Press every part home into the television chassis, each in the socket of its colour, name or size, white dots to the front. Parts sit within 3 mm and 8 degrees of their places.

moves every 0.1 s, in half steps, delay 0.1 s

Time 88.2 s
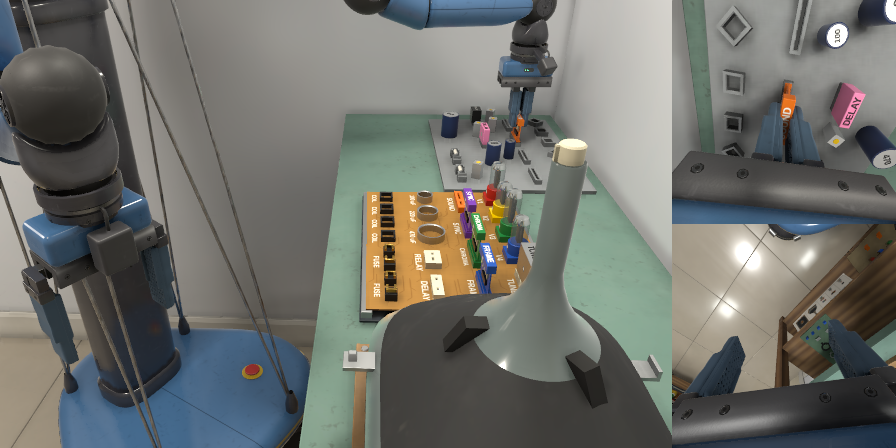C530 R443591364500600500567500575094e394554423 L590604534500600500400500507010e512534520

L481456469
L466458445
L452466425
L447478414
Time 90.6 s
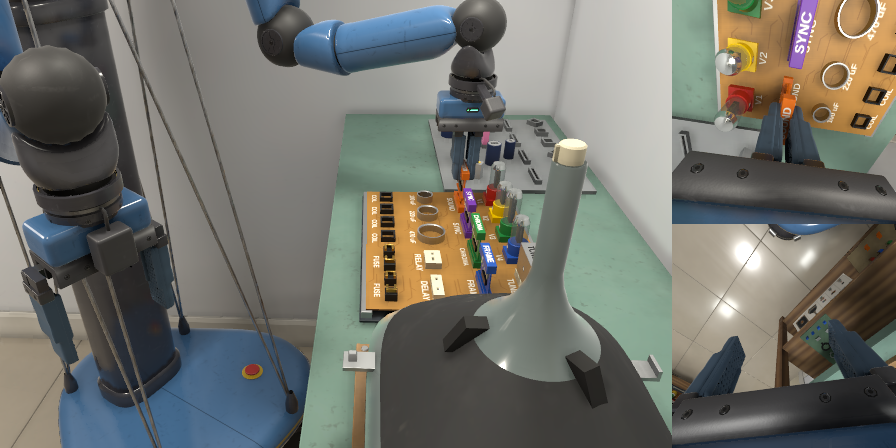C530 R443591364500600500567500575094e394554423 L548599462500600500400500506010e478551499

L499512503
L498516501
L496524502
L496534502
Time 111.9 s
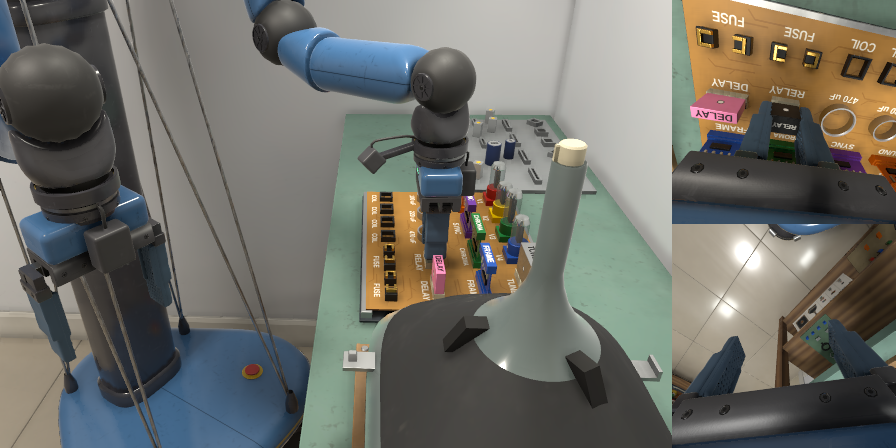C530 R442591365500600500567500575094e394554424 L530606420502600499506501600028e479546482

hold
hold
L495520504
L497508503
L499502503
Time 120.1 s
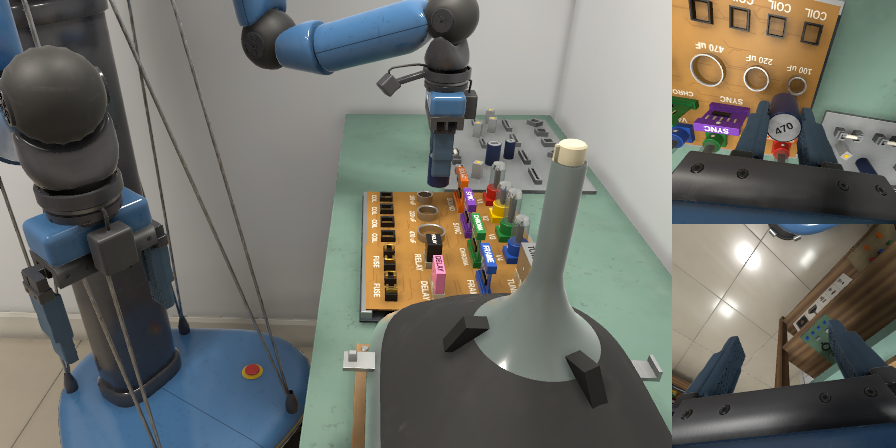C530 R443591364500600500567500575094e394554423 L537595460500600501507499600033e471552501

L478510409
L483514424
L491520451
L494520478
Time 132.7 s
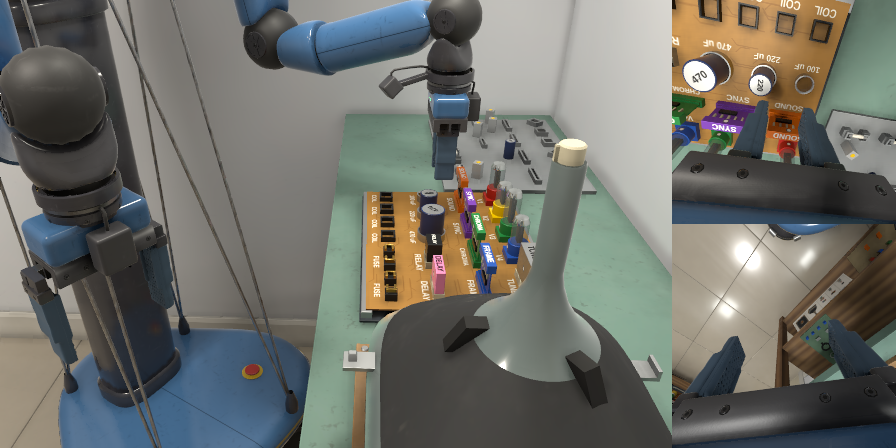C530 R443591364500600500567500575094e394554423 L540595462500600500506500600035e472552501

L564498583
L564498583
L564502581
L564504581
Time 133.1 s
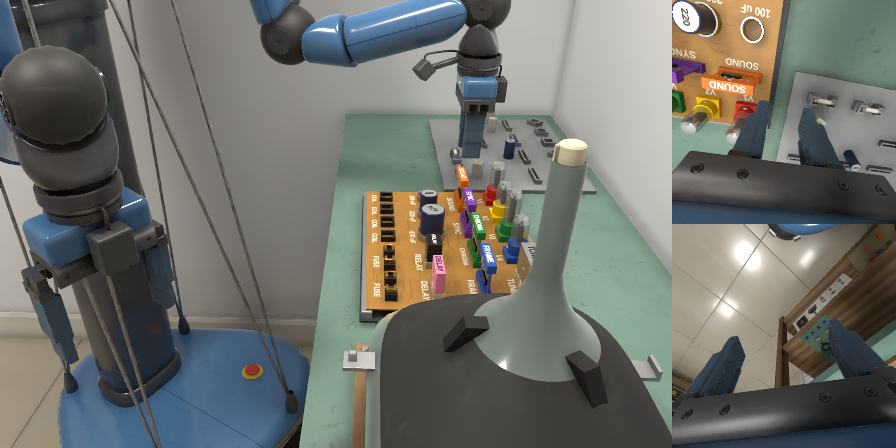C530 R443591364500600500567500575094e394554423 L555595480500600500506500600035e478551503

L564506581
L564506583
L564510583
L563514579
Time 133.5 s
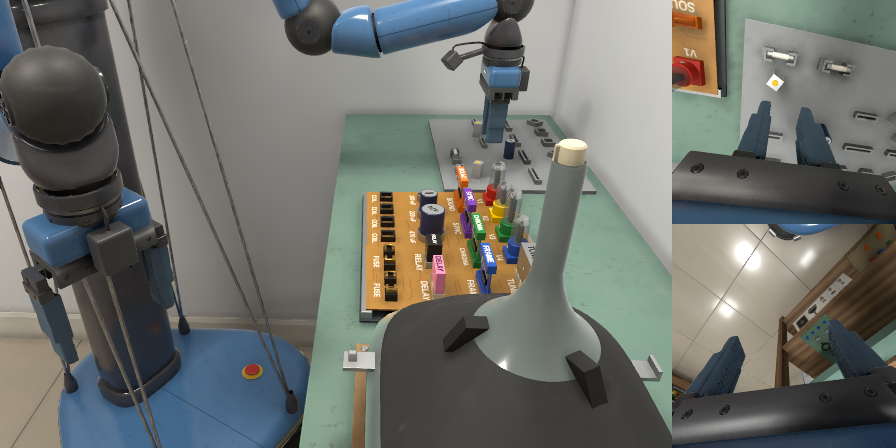C530 R443591364500600500567500575094e394554423 L569596498500600500506500600030e489548506

L557518571
L546522558
L530522537
L515520519
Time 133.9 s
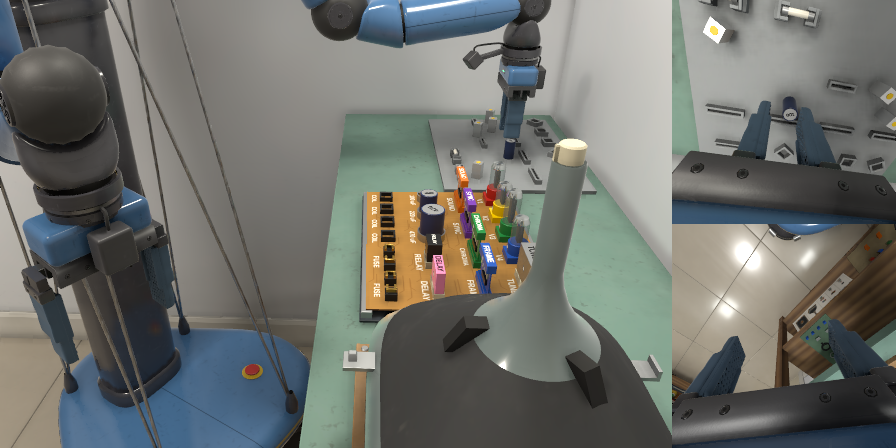C530 R443591364500600500567500575094e394554423 L580601512499600500506500600030e500543511

L505512506
hold
hold
L501512497
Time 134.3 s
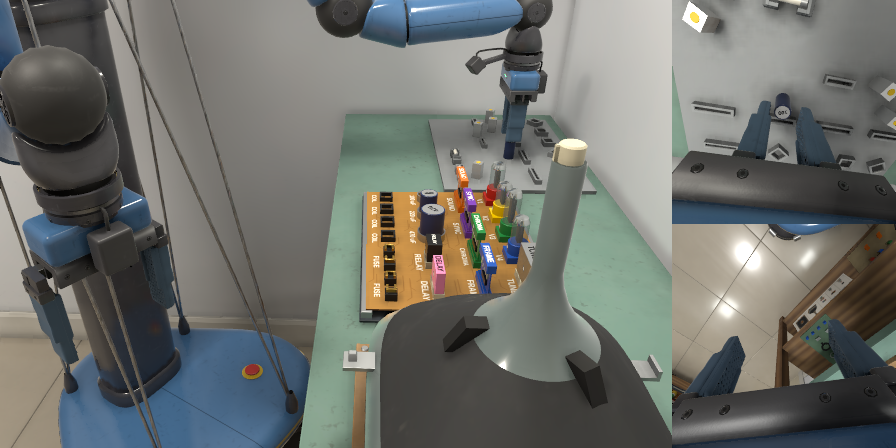C530 R443591364500600500567500575094e394554423 L581603514500600500506500600030e502542512

L501524497
L502528499500502500500
L502526499
L500516500
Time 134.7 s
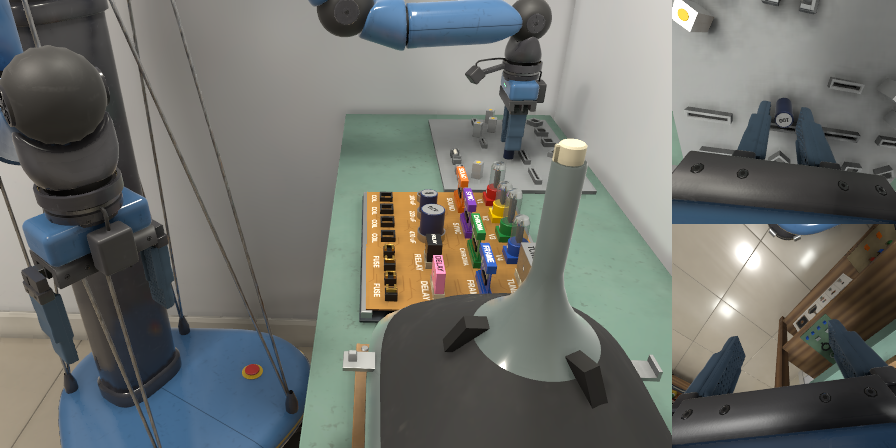C530 R443591364500600500567500575094e394554423 L582607514500600500507500600030e502541511

hold
hold
L500500500500500500469
L500500500
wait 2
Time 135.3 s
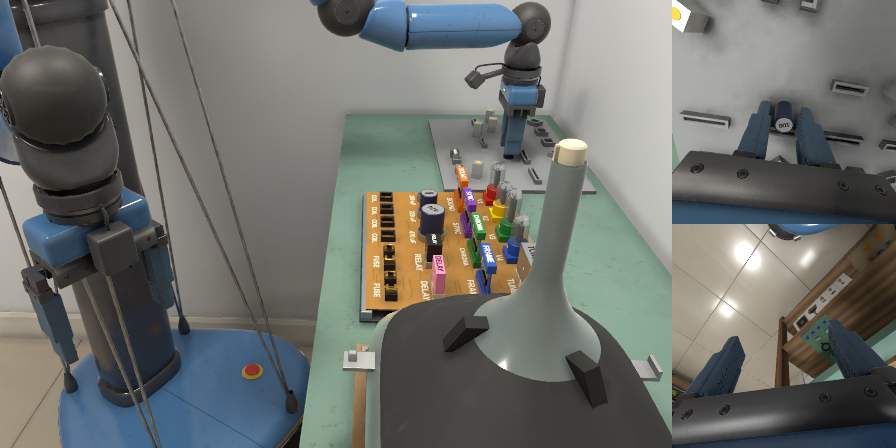C530 R443591364500600500567500575094e394554423 L582609514500600500507500600030e502541511

hold
hold
L500496500
L497488497
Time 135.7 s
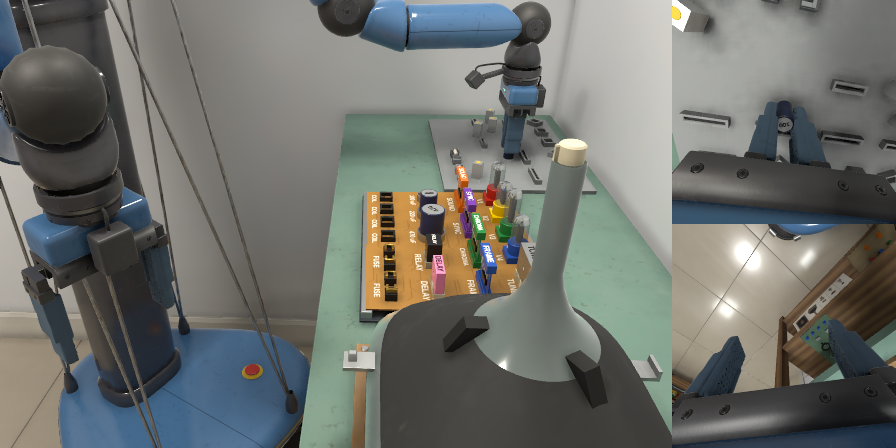C530 R443591364500600500567500575094e394554423 L582609514500600500507500600018e502541511

L491476491
L472468473
L451466452
L434470438
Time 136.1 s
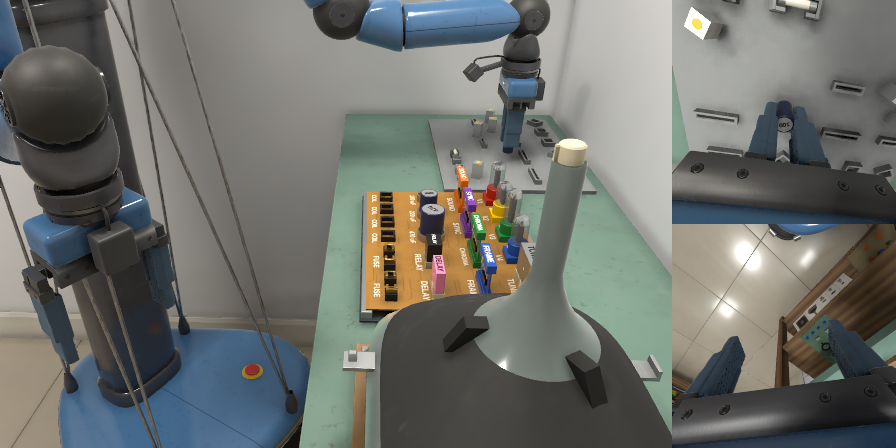C530 R443591364500600500567500575094e394554423 L579605511500600500507500600018e499543510

L425476429
L421482424
L423486423
L423490423
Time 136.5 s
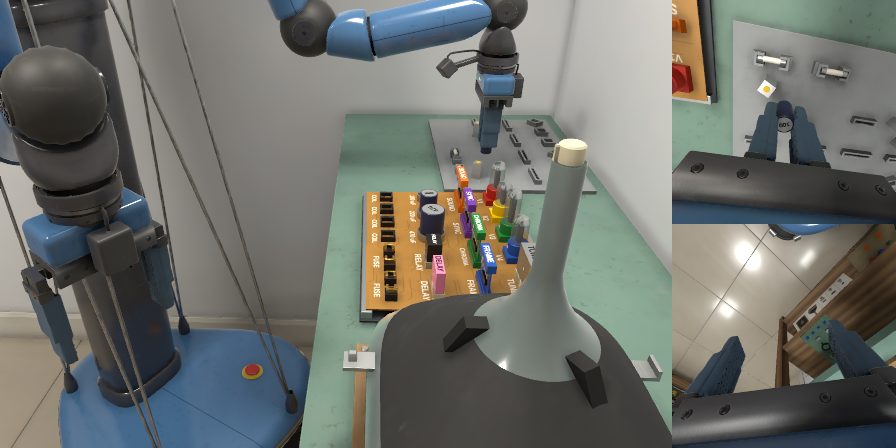C530 R443591364500600500567500575094e394554423 L566600498500600501507499600018e485549506

L420492422
L420496422
L423500423
L432508432
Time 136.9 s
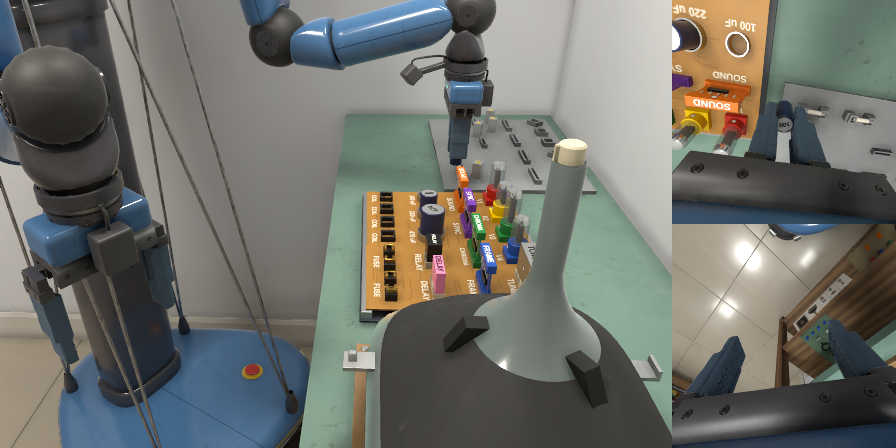C530 R443591364500600500567500575094e394554423 L549597481500600501507499600018e472552505

L441516443
L464524464
L486524484
L496516495
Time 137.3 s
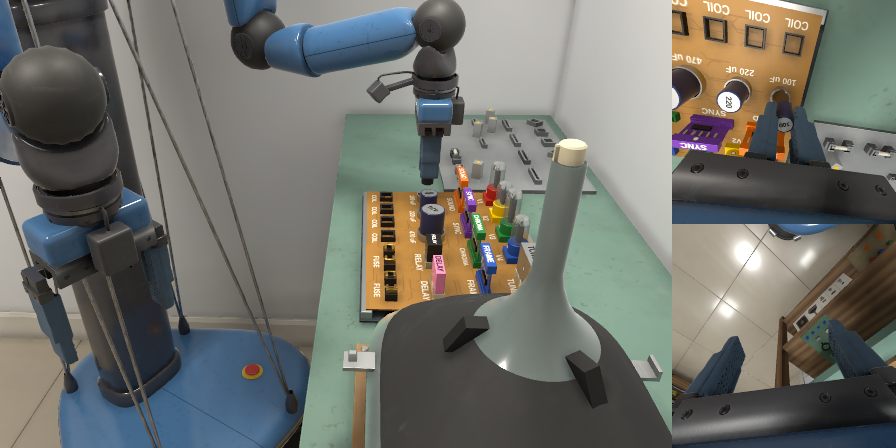C530 R443591364500600500567500575094e394554423 L534600467500600501507499600018e465553505

hold
hold
hold
L500502500499500498500
L499506498
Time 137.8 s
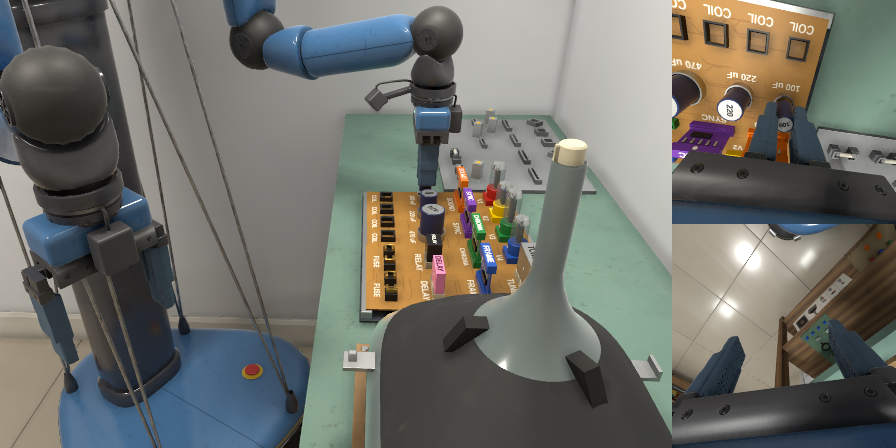C530 R443591364500600500567500575094e394554423 L534602466500600500507500600018e465553505

L499510498
L500512500
L499520503
L498528501
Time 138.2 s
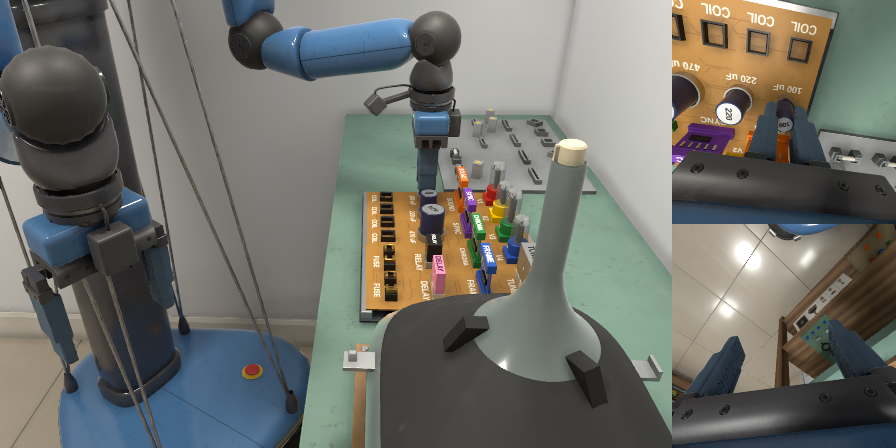C530 R443591364500600500567500575094e394554423 L534604466501600500507500600018e464553506

L498530501
L496532502
L496534502
hold
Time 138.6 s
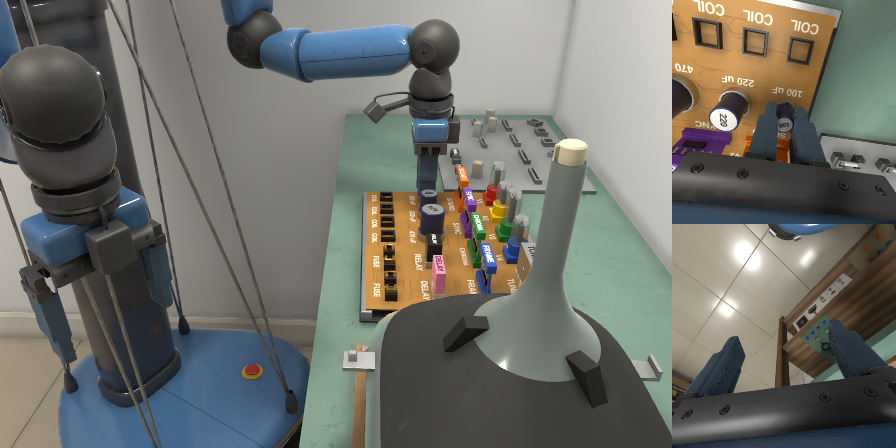C530 R442591364500600500567499575094e394554424 L534607466502600500507500600018e464553506

hold
hold
L496518502
L496508502
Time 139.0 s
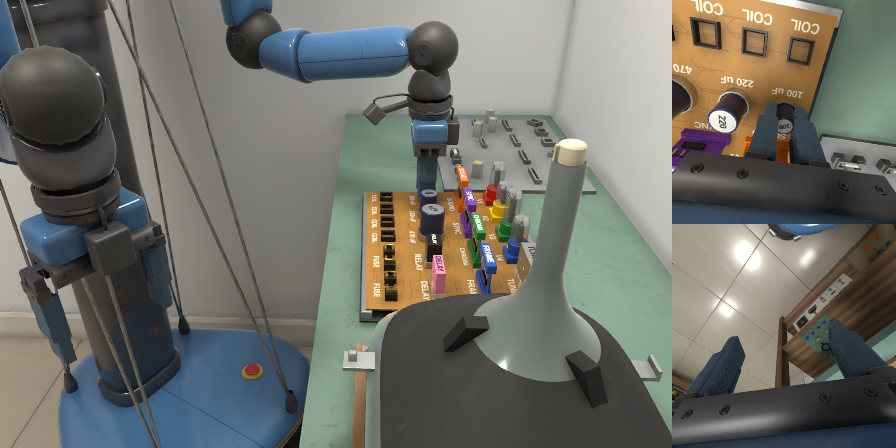C530 R442591364500600500567499575094e394554424 L534608466502600500507500600018e464553506

L498502501
L497496499
hold
L497494499
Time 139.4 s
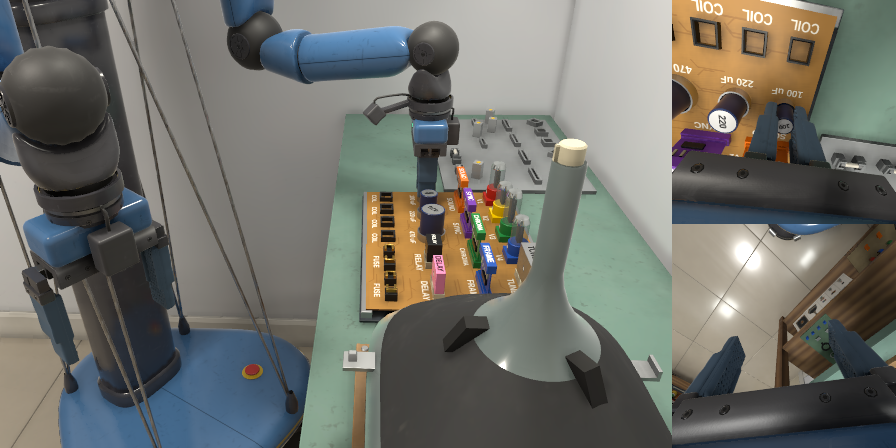C530 R443591364500600500567500575094e394554423 L534608466502600500507500600018e463554506

hold
hold
L498494501499500503511
hold
hold
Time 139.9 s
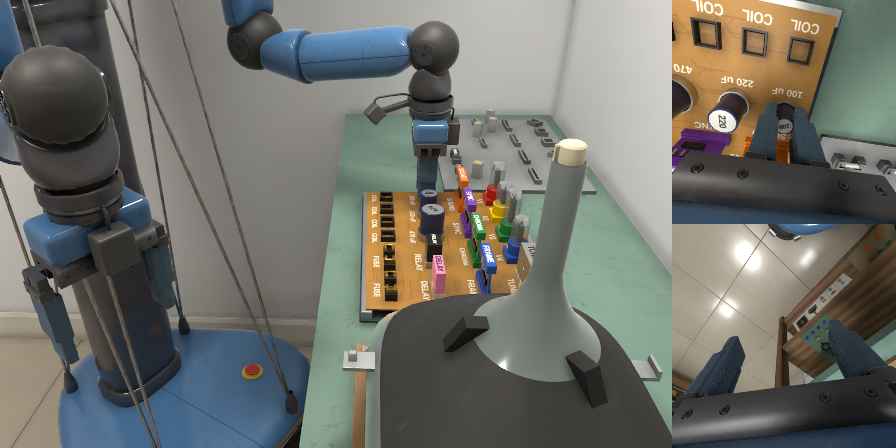C530 R443591364500600500567500575094e394554423 L534608466501600499507500600018e463553506

hold
L500498500
hold
L500494500
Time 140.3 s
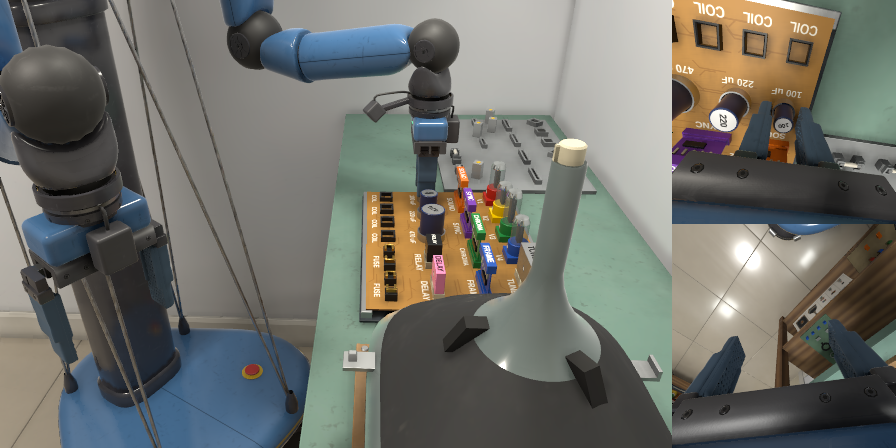C530 R443591364500600500567500575094e394554423 L534607466501600499507501600029e464553506

L500480500
L503468505
L507462515
L519464536500504500500
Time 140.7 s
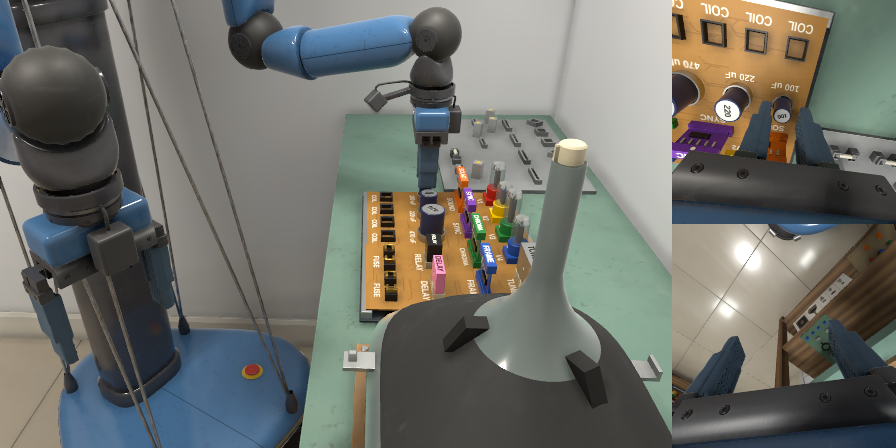C530 R443591364500600500567500575094e394554423 L534602467500600499507501600029e464553506

L534474564500506500500
L543484584500508500500
L547490593502510499500
L550494596503512501500
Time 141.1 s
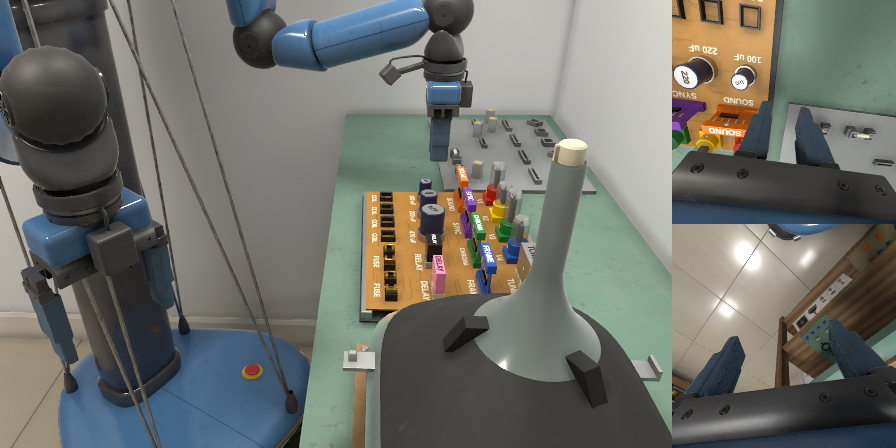C530 R443591364500600500567500575094e394554423 L540597479500600499511501599029e466553506

L551496597503514501500
L550500598502514499500
L550502598502512499500
L551502597502512499500
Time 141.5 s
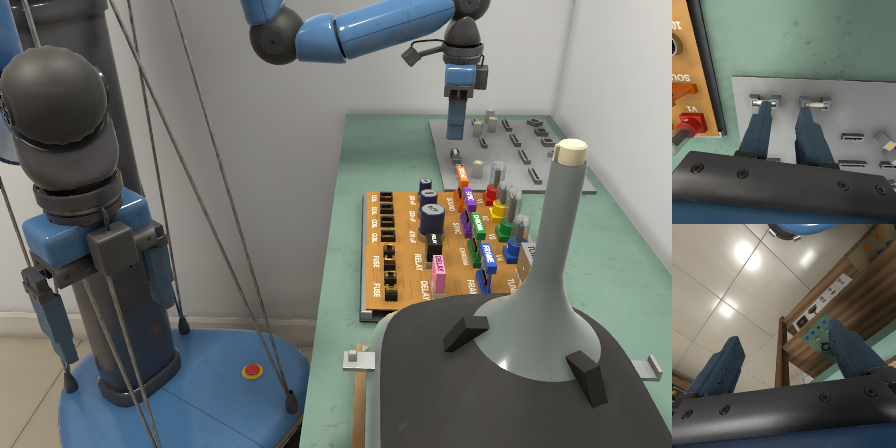C530 R443591364500600500567500575094e394554423 L553596503500600499522501598029e473552508

L551502596502514499500
L551502596502514499500
L551504596502514499500
L551506597500512500500
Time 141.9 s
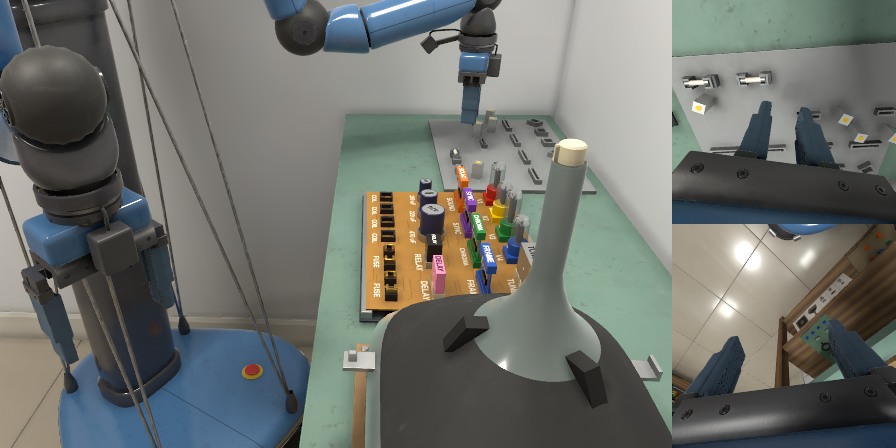C530 R443591364500600500567500575094e394554423 L564597524500600500532500595029e484550513

L551506597500512500500
L551508596502512499500
L549510596502512499500
L546514591502510499500
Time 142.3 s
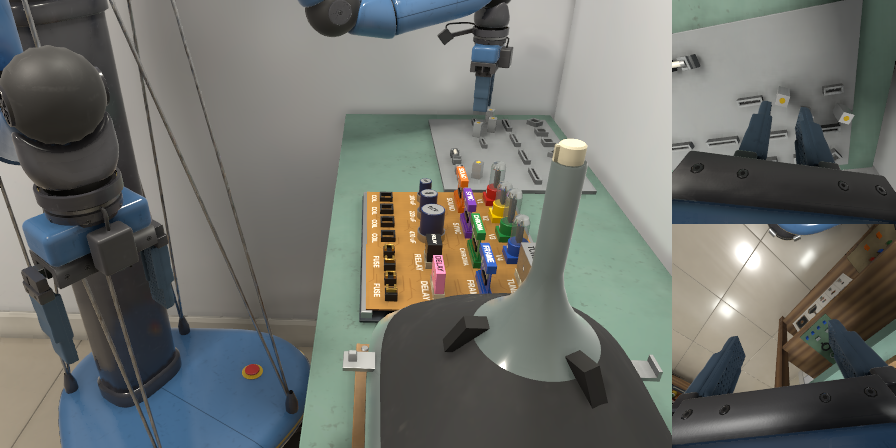C530 R443591364500600500567500575094e394554423 L575599545500600499541501591029e497544522

L544518581502508499500
L535520561502506499500
L521520537502504499500
L509516516
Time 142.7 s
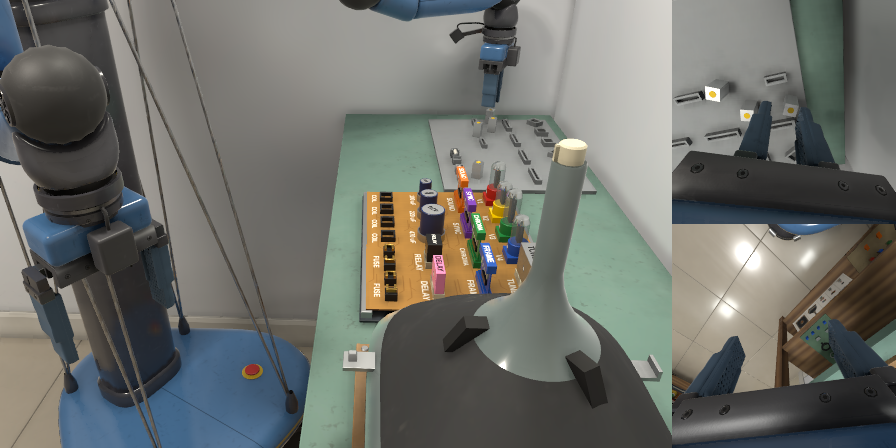C530 R443591364500600500567500575094e394554423 L582602561500600499545501589029e509534531

L503506505
hold
L499500498
hold
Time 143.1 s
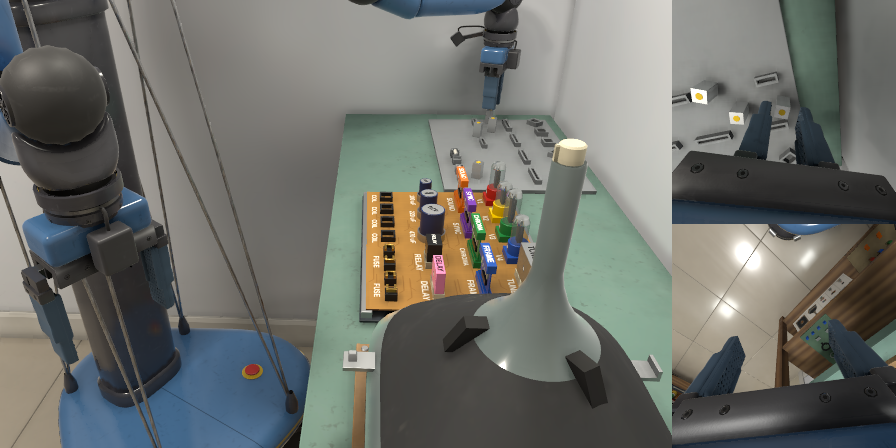C530 R443591364500600500567500575094e394554423 L584604563500600500546500589029e511532533

hold
L501512497500504500500
L501522497500508500500
L501526497
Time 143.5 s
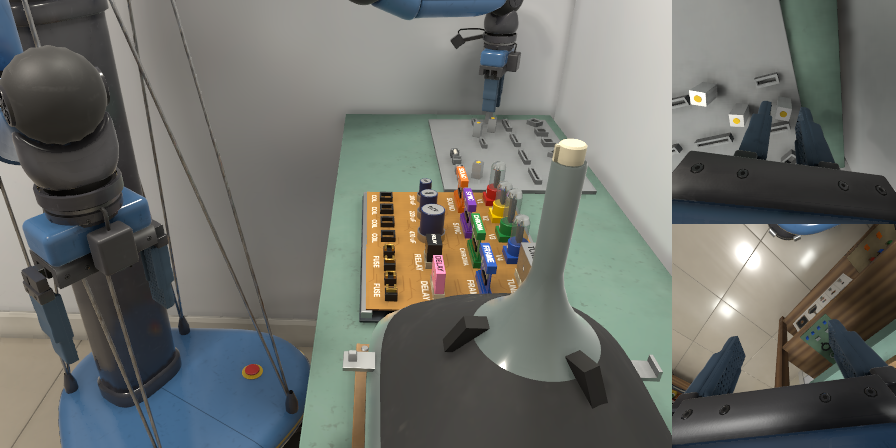C530 R443591364500600500567500575094e394554423 L584605562500600500547500588029e511532533

L502524499
L500514500
hold
hold
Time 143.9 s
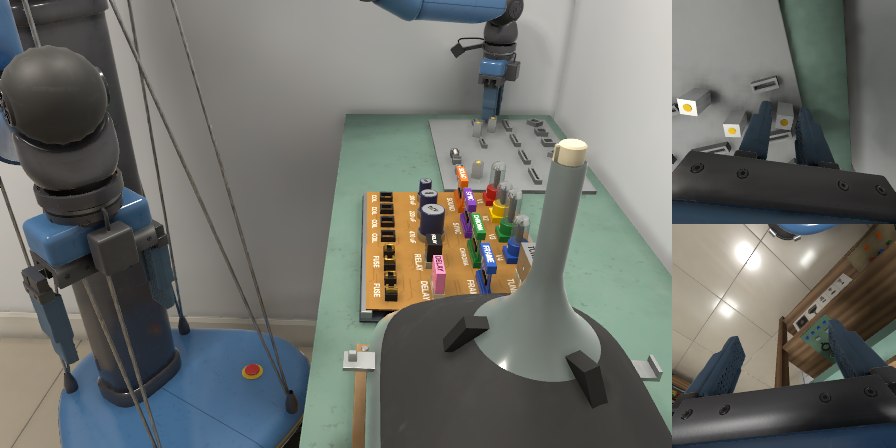C530 R443591364500600500567500575094e394554423 L584610562500600500549500587029e512531533

L500498500500500500471
hold
hold
hold
hold
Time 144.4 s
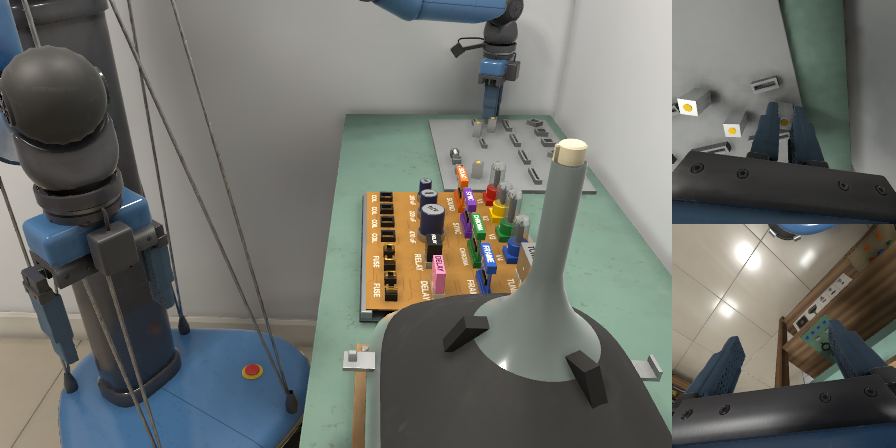C530 R443591364500600500567500575094e394554423 L584610562500600500549500587015e512531533

hold
L498498501
L497486499
L497472493
L485458472499498498500
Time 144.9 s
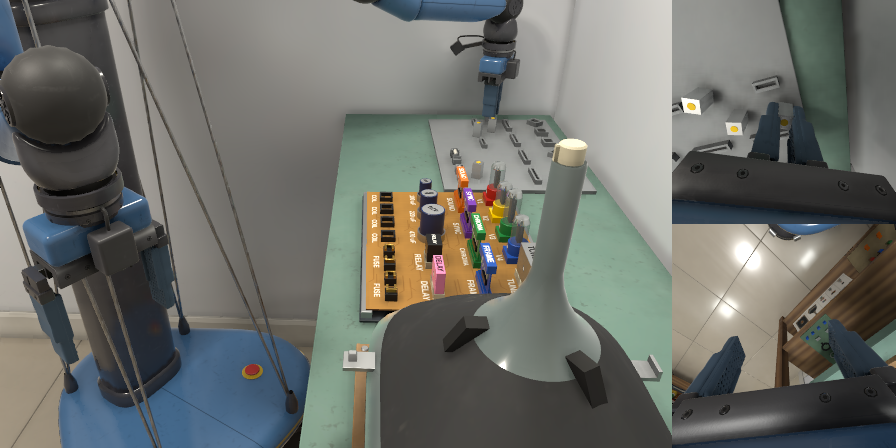C530 R443591364500600500567500575094e394554423 L584609562500600500549500587014e512531533

L471450447500496500500
L458456423500494500500
L451468408498492501500
L446480402498490501500
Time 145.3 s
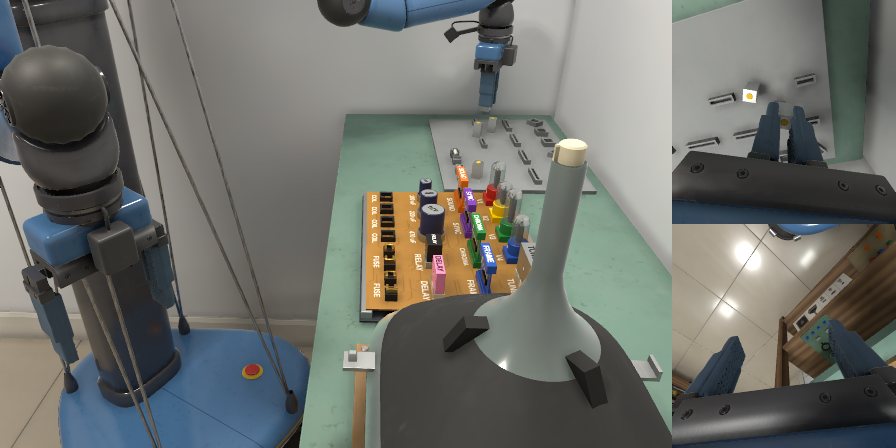C530 R443591364500600500567500575094e394554423 L577599549501600500546499589014e502540526

L446486402499490503500
L445492400499490503500
L445496400498488501500
L445498400498488501500
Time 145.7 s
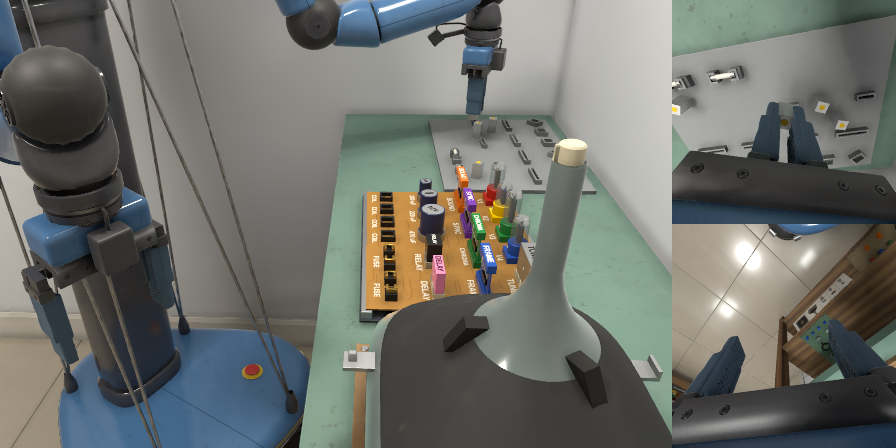C530 R443591364500600500567500575094e394554423 L565596527500600500539500592014e488548516

L445498400498488501500
L445500400500488500500
L447500399500490500500
L447500399498490501500
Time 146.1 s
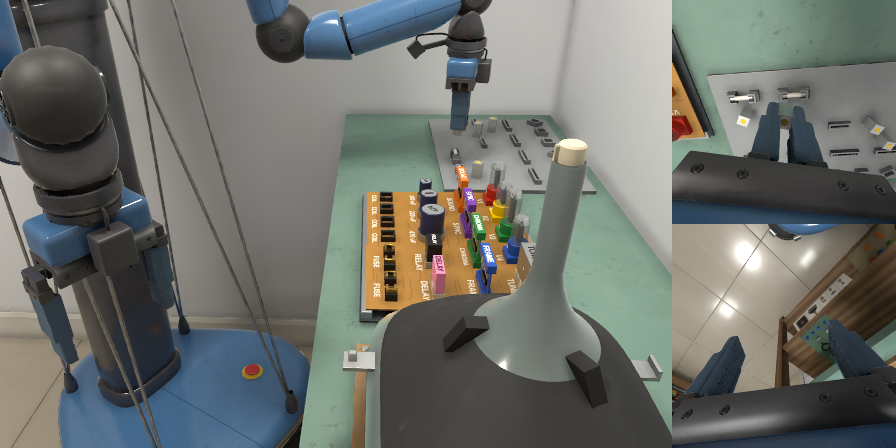C530 R443591364500600500567500575094e394554423 L555595508501600501532499595014e476552510

L445500400498488501500
L445502400498488501500
L447502399498488501500
L447502399498488501500
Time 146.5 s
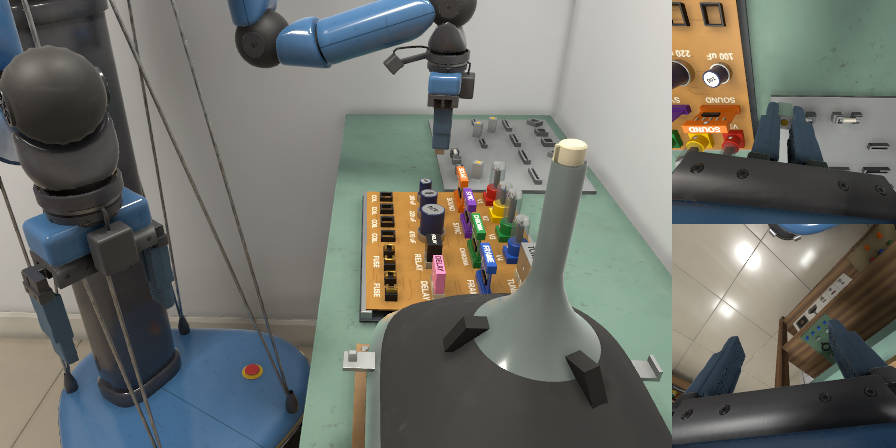C530 R443591364500600500567500575094e394554423 L541595484500600501523499597014e467553507

L447502399498490501500
L446504402498490501500
L445508400498490501500
L447510399498490501500
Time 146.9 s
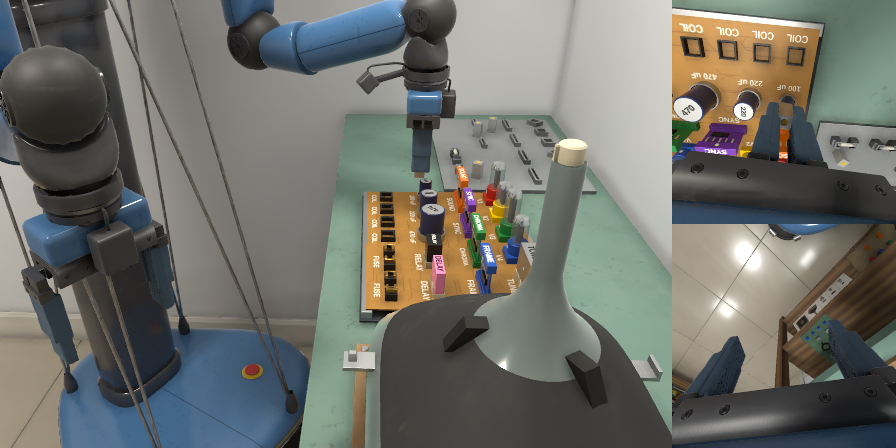C530 R443591364500600500567500575094e394554423 L529596462500600501515499599014e464553505

L448512401498490501500
L452520410498492501500
L460526422498494501500
L474528448498496501500
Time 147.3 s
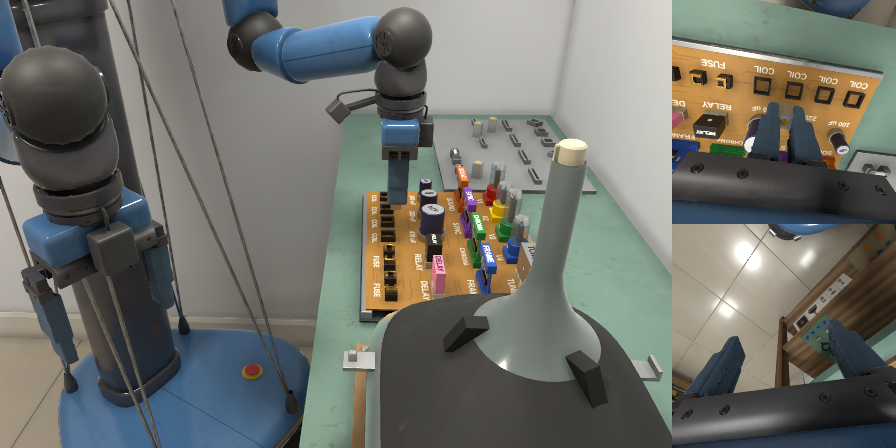C530 R443591364500600500567500575094e394554423 L519600442500600500508500600014e465553501

L488526475
L497516493
L499506498
L500502500500498500500
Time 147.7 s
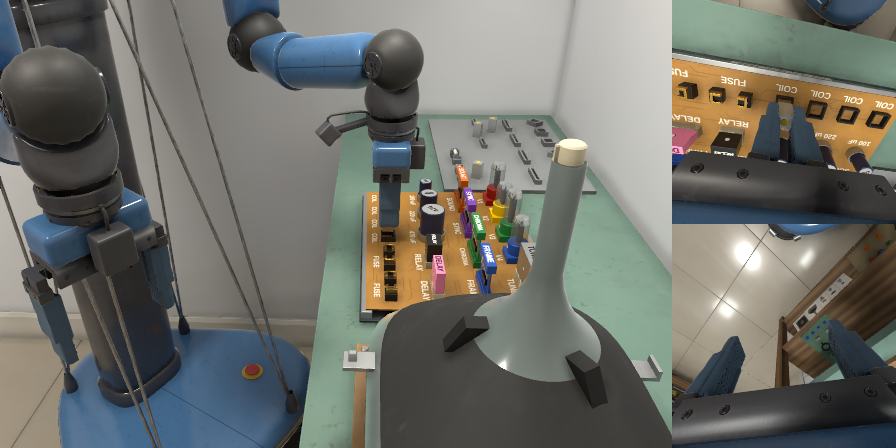C530 R443591364500600500567500575094e394554423 L516604437500600500507500600014e466553499

L500500500
hold
hold
L500502500
L500506500
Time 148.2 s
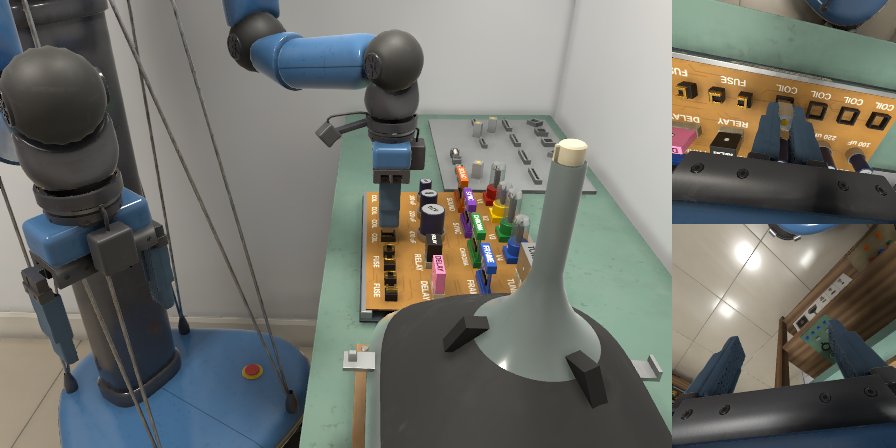C530 R443591364500600500567500575094e394554423 L516604437500600500506500600014e466553499

L500510500500502500500
L500512500
L501516502
L499522503
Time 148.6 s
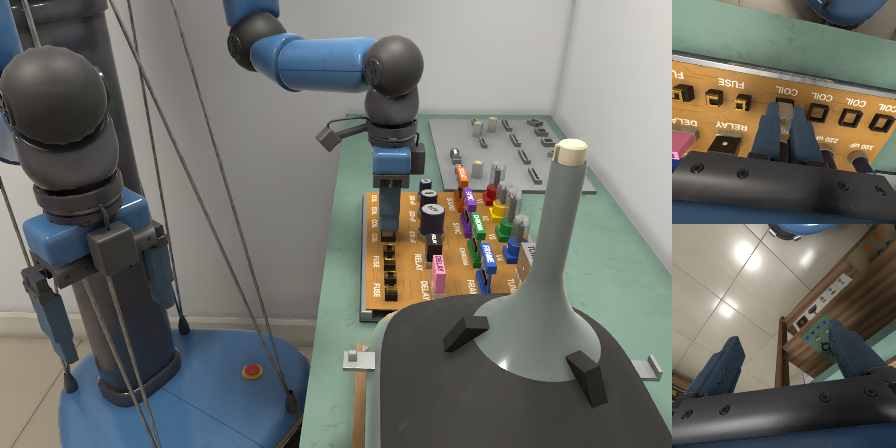C530 R443591364500600500567500575094e394554423 L516606437500600500507500600014e466553499

L497530503
L497536503
L497534503
hold
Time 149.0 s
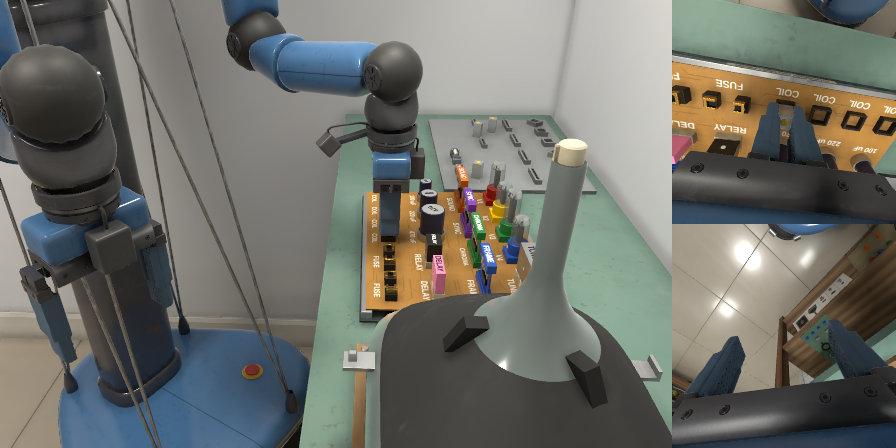C530 R442591364500600500567500575094e394554424 L516608437501600499507500600014e466552499

hold
L497522503
L497508503
L499502503
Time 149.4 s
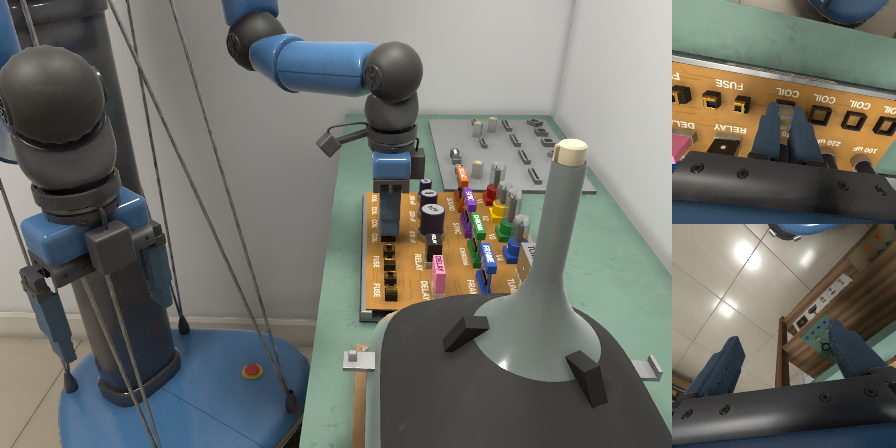C530 R442591364500600500567500575094e394554424 L516608437501600499507500600014e466553499

L498496501
hold
hold
hold
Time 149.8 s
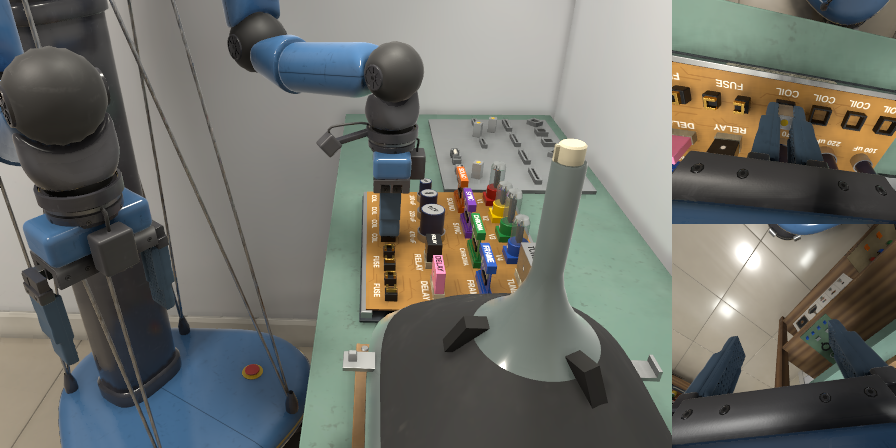C530 R443591364500600500567500575094e394554423 L516608437500600500507500600014e465553499

hold
L498496501500500500511
hold
hold
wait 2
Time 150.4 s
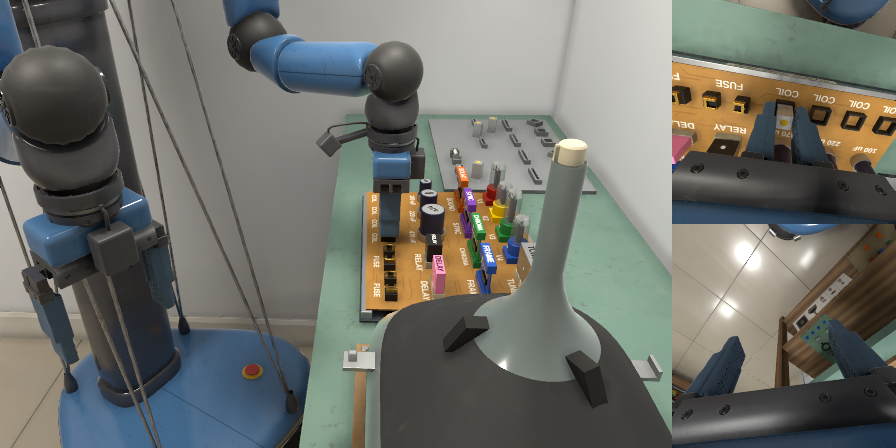C530 R443591364500600500567500575094e394554423 L516607437500600500507500600025e465553499

hold
L500492500
L500480500
L503472507
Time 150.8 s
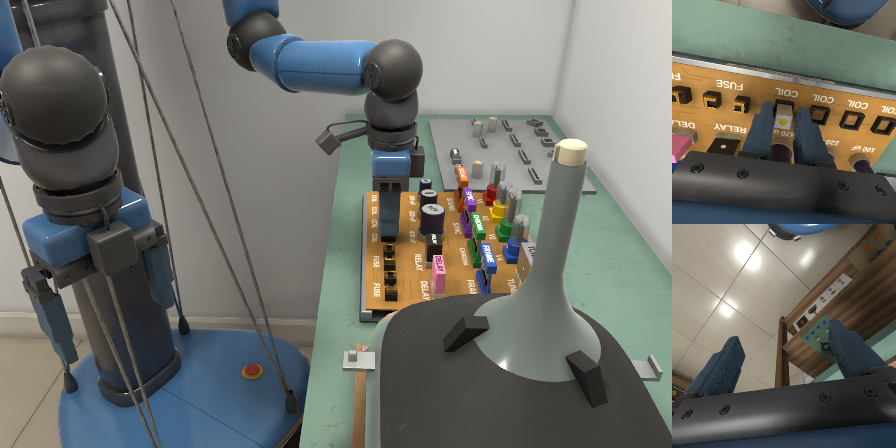C530 R443591364500600500567500575094e394554424 L516607437500600500507500600025e465553499

L512466521500502500500
L523468545502504499500
L535476567502506499500
L545486585500508500503
